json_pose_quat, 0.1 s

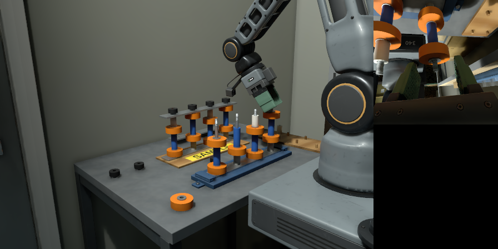R 334 -98 1017, -50 -18 -84, 34 -94 -1, 57. Base. Camera -170 634 1182, 75 -62 -25, -64 -77 -3
{"arm": {"position": [0.334, -0.098, 1.017], "rotation": [0.045, 0.946, 0.168, -0.275], "gripper": 0.057}, "base": [0.000, 0.000, 0.000]}

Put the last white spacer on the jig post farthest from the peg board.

{"arm": {"position": [0.341, -0.111, 1.053], "rotation": [0.043, 0.947, 0.159, -0.275], "gripper": 0.029}, "base": [0.000, 0.000, -0.001]}
